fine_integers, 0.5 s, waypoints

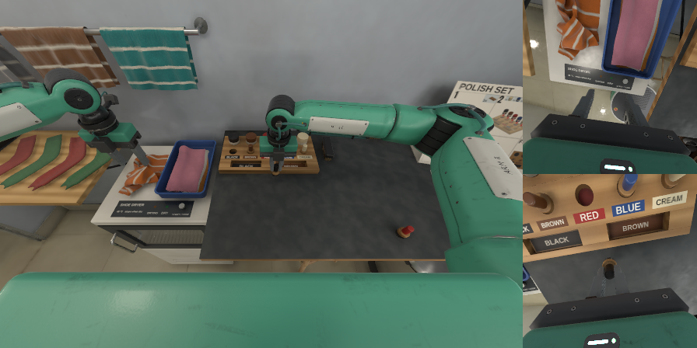R 522 -49 929, -1 -1 -100, 1 -100 1, 16. L 477 382 1009, 0 0 -100, 0 -100 0, 58. Base. Head 0 52. Camera 130 2 1394, 61 0 -79, 0 -100 0
52239,-4886,92946,31346,90,-148,1641,47737,38217,100890,-31377,-33,20,5759,0,0,0,24,9064

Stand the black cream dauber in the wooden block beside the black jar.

60973,10020,93141,31419,95,-62,933,47731,38209,100902,-31384,-31,19,5760,2,-5,-5,31,9064
